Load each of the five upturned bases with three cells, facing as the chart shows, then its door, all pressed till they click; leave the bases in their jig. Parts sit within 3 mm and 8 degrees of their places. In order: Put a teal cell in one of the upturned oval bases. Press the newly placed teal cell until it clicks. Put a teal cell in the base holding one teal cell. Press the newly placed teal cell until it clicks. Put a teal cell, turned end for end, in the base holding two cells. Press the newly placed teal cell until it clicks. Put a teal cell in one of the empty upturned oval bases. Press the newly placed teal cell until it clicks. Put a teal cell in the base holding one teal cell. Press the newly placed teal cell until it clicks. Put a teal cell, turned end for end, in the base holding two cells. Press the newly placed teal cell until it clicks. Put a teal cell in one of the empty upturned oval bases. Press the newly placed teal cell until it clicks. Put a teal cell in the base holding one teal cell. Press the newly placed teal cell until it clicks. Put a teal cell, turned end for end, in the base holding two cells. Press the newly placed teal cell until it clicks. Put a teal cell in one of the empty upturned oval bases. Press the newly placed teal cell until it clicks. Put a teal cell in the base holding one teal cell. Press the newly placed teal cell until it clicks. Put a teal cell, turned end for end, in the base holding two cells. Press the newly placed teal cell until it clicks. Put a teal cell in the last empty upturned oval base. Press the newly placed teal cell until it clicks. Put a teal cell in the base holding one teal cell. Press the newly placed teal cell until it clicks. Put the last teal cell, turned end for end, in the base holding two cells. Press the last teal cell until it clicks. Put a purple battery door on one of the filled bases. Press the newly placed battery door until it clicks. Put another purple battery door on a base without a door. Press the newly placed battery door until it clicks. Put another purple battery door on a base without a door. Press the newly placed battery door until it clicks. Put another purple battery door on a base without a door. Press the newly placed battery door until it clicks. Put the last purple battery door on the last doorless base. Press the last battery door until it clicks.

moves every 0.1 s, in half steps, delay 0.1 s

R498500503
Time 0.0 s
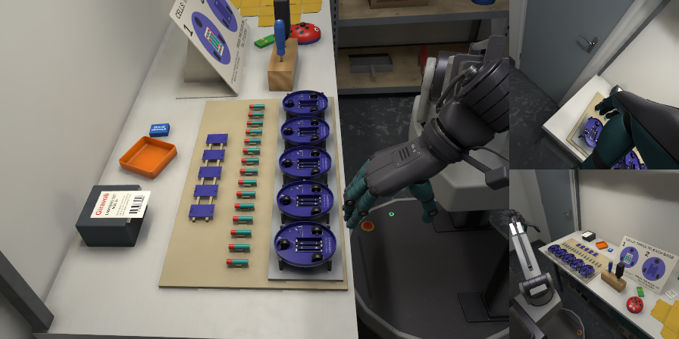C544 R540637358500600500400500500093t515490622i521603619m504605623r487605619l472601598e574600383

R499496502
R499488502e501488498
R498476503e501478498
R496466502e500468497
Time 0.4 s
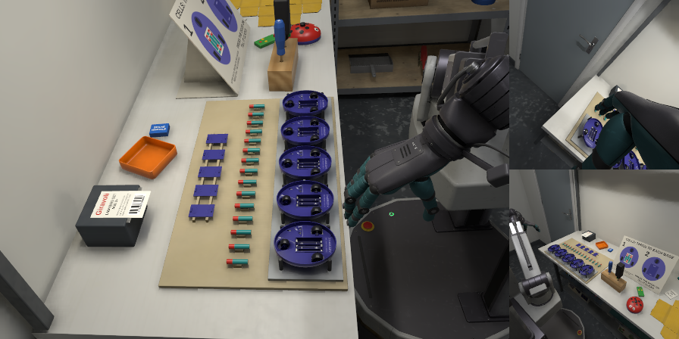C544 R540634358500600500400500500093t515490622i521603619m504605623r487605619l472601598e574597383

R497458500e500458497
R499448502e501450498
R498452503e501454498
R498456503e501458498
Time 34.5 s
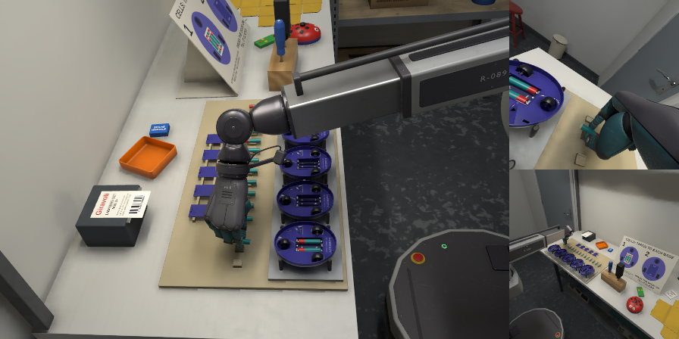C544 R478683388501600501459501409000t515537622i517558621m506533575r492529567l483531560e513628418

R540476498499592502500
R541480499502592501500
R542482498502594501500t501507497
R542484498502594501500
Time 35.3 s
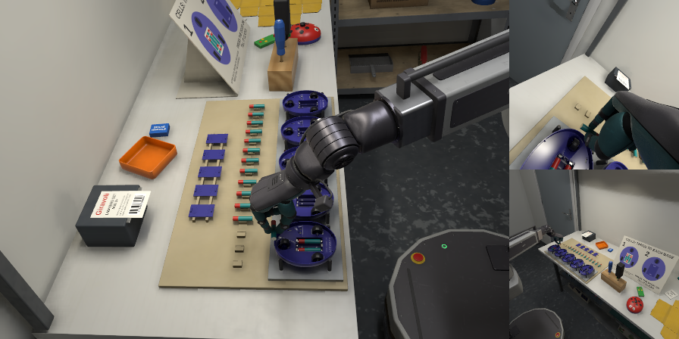C544 R496675386500600498403501526000t515537621i517558621m506533575r492529567l483531560e547622392

R541494499504594498500
R540496498504594498500
R538498500501594498500
R534502499501590498500t502507498i500496499
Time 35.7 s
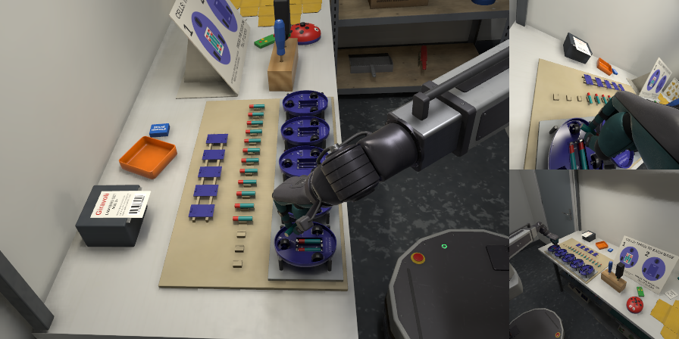C544 R506674385499600499444501583000t515537621i517558621m506533575r492529567l483531560e545621377

R527506498502582497500
R520510498501570496500
R512510501501554496500
R503508502501534496500
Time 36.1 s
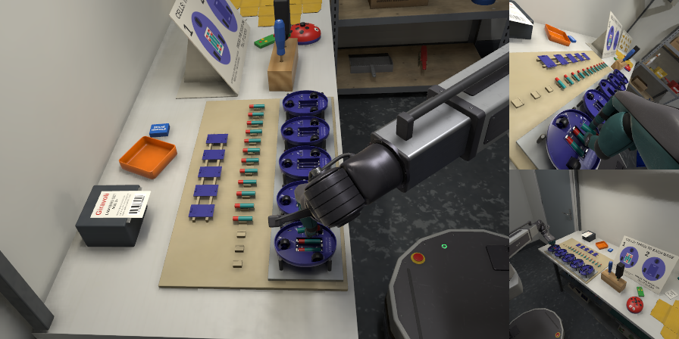C544 R511675385499600499498501600000t516537622i516558621m506533575r492529567l483531560e536623371

hold
R499502502
hold
hold
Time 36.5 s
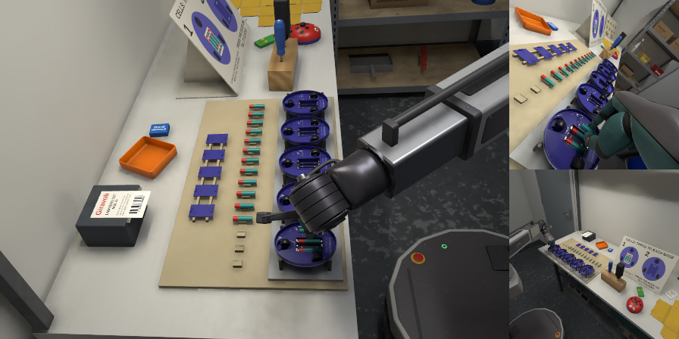C544 R512676385500600500508500600000t516537622i516558621m506533575r492529567l483531560e534623371

hold
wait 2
R497508498496500502500
R495516494492500501500
R494522495490500500500
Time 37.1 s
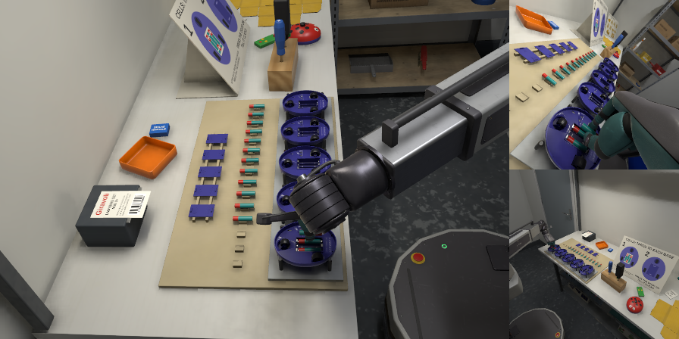C544 R511679384500600496508504600000t516537622i516558621m506533575r492529567l483531560e534624371

R494524498492500501500
R497518500
R499512502
R499508502
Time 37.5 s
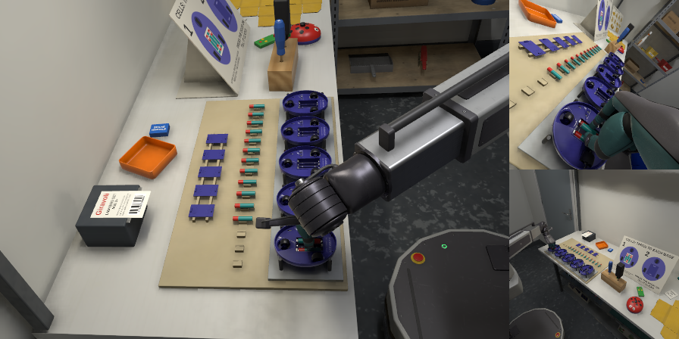C544 R511682383499600493508507599000t516537622i516558621m506533575r492529567l483531560e534627372

Rt500505498i500497499
Rt500502500i500499500r500500499
R499498502t500499500i500499500r500500501l500500501
R499496502i500499500r499500500l499500500
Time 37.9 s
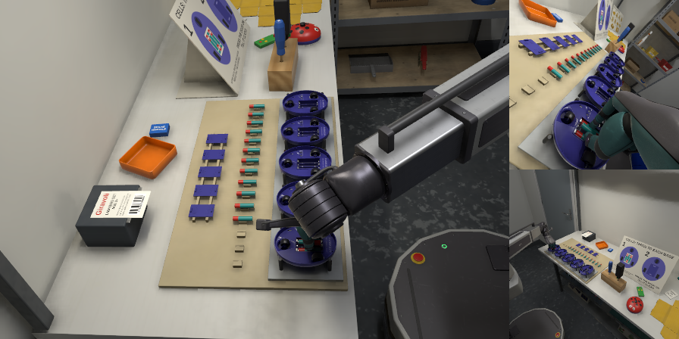C544 R511682383499600493508507599000t516537622i516559622m506533575r492529568l483531560e534627372

Rt500499500i500501500r500500499l500500499
R499496504t500499500r500500499l501500500
R499494502498502499500t500497500i499503501l501500500
R498490493497516500500t500493500i499506501m500501505r500500503l500500504
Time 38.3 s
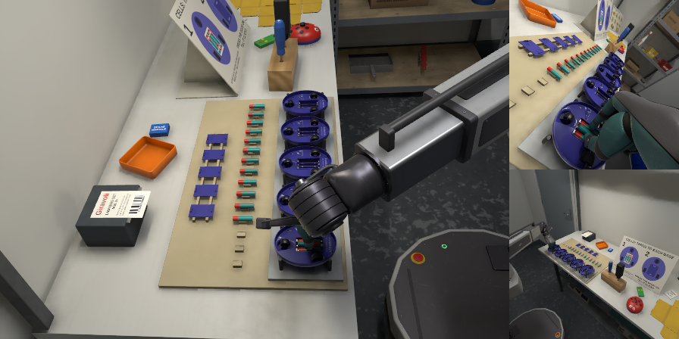C544 R511681383499600493508507599000t516535622i516561622m506533575r492529568l483531559e534626372

R495488486494530501500t500492500i499508501m500501504l500500506
R492490481492534501500t499495500r500500503l500500504
R493494479493530502500i500503500m500501503r499501503l500500502
R497500488497518500500m500501503r499501503l500501502
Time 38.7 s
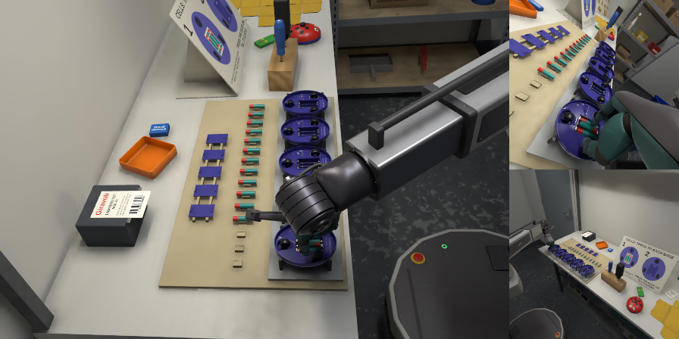C544 R510679379496599489531512594008t515528622i515568623m506534579r492529572l482531564e528624370

R498504499t500499500m500501503r500501503l500501502
R498510503m500501503r500501503l500501502
R499516502m500501503r500501503l500501502
R499518502m500501503r500501503l500501505
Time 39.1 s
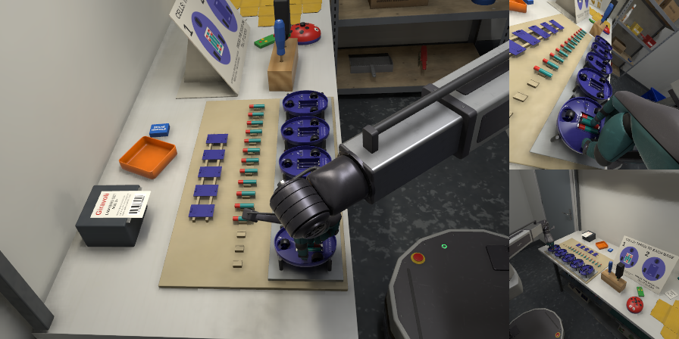C544 R510682378496599489533512594010t515527622i515568623m506535584r492531576l482532567e527625370

R499520502m500501503
R500516500
hold
R498502499i499501500
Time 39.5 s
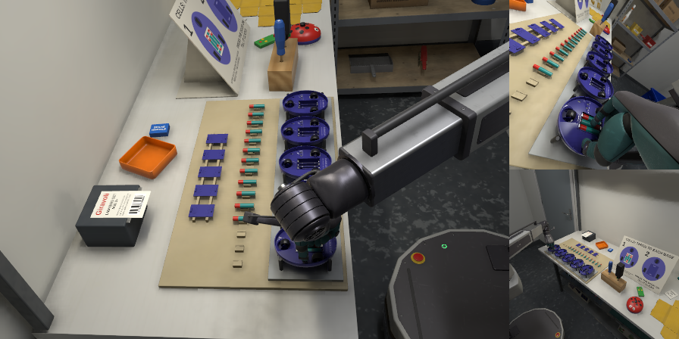C544 R510683379496599490533511594010t515527622i516567623m506536586r492531578l482532570e527627370

R498488499t500498500i499503500
R498480499
R499478502
Ri500499500
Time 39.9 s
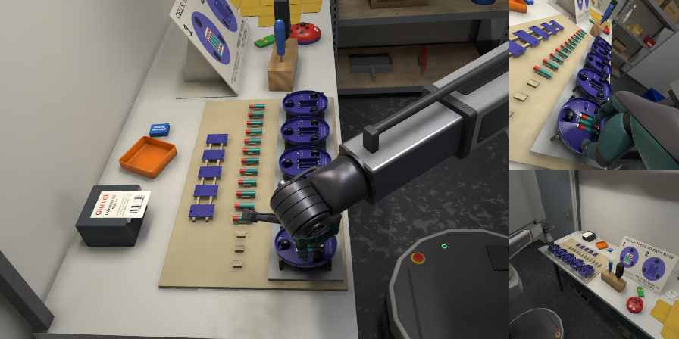C544 R510679378496599489533512594013t515525622i515570622m506536586r492531578l482532570e528623370

hold
R499498502
R499498502i500501500
R498498503t500502500i500502500
